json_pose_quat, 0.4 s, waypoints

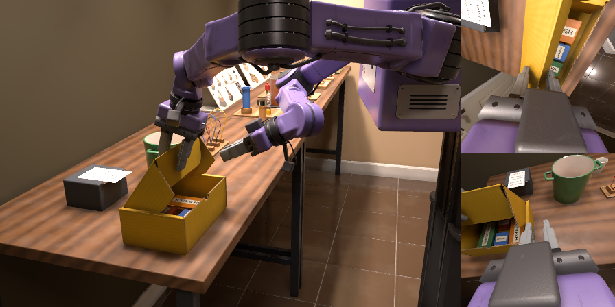R 447 -33 135, 87 -17 -46, -19 -98 0, 22. L 546 119 169, 30 -6 -95, -94 19 -30, 36. Base. Camera 277 1029 508, 14 -93 -33, -99 -14 -3
{"right": {"position": [0.447, -0.033, 0.135], "rotation": [0.049, 0.850, -0.082, 0.518], "gripper": 0.022}, "left": {"position": [0.546, 0.119, 0.169], "rotation": [0.097, -0.627, 0.764, -0.118], "gripper": 0.036}, "base": [0.000, 0.000, 0.000]}

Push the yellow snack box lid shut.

{"right": {"position": [0.509, -0.086, 0.149], "rotation": [0.036, 0.921, -0.090, 0.377], "gripper": 0.029}, "left": {"position": [0.539, 0.121, 0.156], "rotation": [0.142, -0.615, 0.757, -0.170], "gripper": 0.035}}
